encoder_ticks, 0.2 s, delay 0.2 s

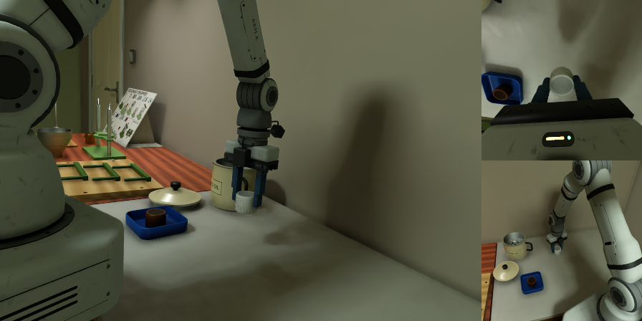R joints 2 37 114 0 29 -2, 540 -16 118, -1 0 -100, 0 -100 0, 46. Torso joints 583. Base. Camera -94 -442 370, 80 57 -22, 59 -80 8
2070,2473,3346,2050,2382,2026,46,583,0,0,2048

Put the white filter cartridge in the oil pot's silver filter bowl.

1991,2512,3167,2055,2519,2102,36,583,0,0,2048
